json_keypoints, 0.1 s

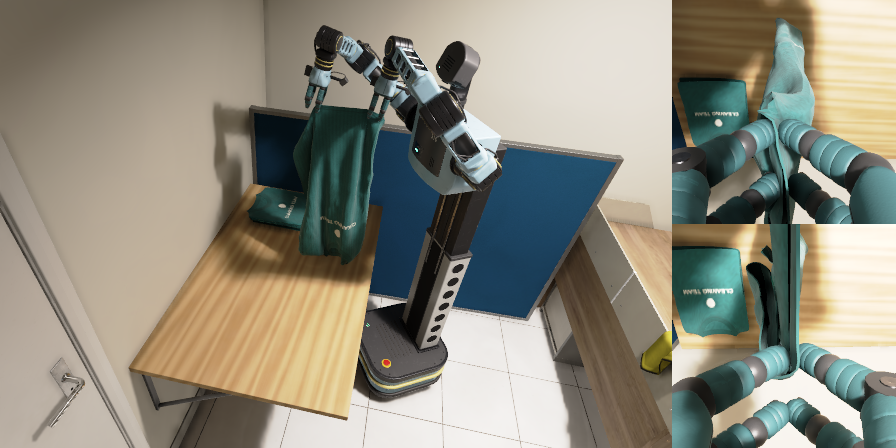R 483 -193 704, 16 -9 -98, 50 87 0, 1, tips 18 -4 129, 19 13 132, -19 8 130, -19 -4 127. L 298 -86 705, 16 -9 -98, 50 87 0, 0, tips 19 4 132, 19 -11 132, -19 -7 132, -19 9 131. Base. Camera 888 1081 1259, -30 -72 -62, -94 33 8
{"right": {"points": [463.5, -181.9, 822.3, 478.1, -201.6, 704.3, 488.3, -183.7, 704.4], "thumb": [18.2, -3.8, 129.1], "index": [18.6, 13.0, 132.0], "middle": [-18.6, 8.0, 129.9], "ring": [-18.6, -4.1, 127.3]}, "left": {"points": [278.5, -75.0, 822.8, 302.9, -77.0, 704.9, 293.0, -94.4, 704.9], "thumb": [19.0, 3.9, 131.6], "index": [18.6, -11.5, 131.9], "middle": [-18.6, -7.4, 131.7], "ring": [-18.6, 9.4, 131.4]}, "base": [0.0, 0.0, 0.000]}

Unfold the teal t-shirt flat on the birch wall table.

{"right": {"points": [450.3, -205.6, 819.3, 465.6, -226.1, 701.6, 475.6, -208.7, 701.6], "thumb": [18.3, 2.2, 126.1], "index": [18.6, 4.3, 129.0], "middle": [-18.6, 3.4, 127.4], "ring": [-18.6, 2.0, 124.5]}, "left": {"points": [264.9, -99.6, 819.2, 290.2, -101.8, 701.5, 280.2, -119.2, 701.4], "thumb": [18.9, -27.6, 108.9], "index": [18.6, 32.9, 96.1], "middle": [-18.6, 34.9, 95.2], "ring": [-18.6, -32.4, 96.1]}, "base": [0.0, 0.1, 0.000]}
